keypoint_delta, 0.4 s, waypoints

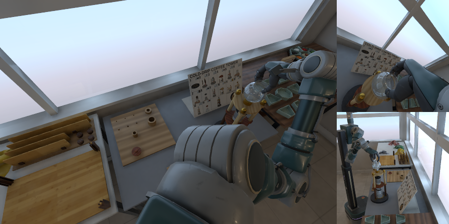R 372 408 445, 0 99 14, -4 -14 99, 42, tips 15 17 124, 24 74 125, 7 74 125, -10 43 56, -22 42 51. Base. Head -61 53. Camera 847, 0 80 60, 100 0 0

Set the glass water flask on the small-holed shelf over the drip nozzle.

R500502498499499514500503485t504527494i497486497m500487496r500499500l501499500 B500500500 E501500
